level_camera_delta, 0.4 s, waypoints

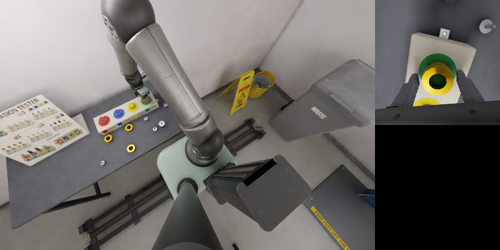R -269 669 451, 0 100 0, 76 0 -65, 60. Base. Camera 755, 0 93 37, 100 0 0

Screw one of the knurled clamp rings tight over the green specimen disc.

R501501500499401500500 B500500500
